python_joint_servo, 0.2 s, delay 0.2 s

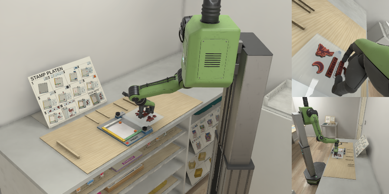R joints -7 27 78 -96 132, 257 -452 31, 1 -1 -100, -71 -71 0, 24, tips 16 20 106, 17 74 107, 7 45 63, -11 44 55. Torso joints 899. Base. Camera 304 1175 1067, -2 -87 -49, -100 2 2
arm.servo_j([-0.128, 0.475, 1.357, -1.676, 2.311])
arm.gripper.move(0.024)
arm.move_thumb(0.016, 0.020, 0.106)
arm.move_index(0.017, 0.074, 0.107)
arm.move_middle(0.007, 0.045, 0.063)
arm.move_ring(-0.011, 0.044, 0.055)
torso.move(0.899)
base.move(0.000, 0.000, 0.000)

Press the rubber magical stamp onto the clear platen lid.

arm.servo_j([-0.118, 0.470, 1.329, -1.655, 2.278])
arm.gripper.move(0.009)
arm.move_thumb(0.016, 0.025, 0.105)
arm.move_index(0.017, 0.069, 0.106)
arm.move_middle(0.007, 0.044, 0.063)
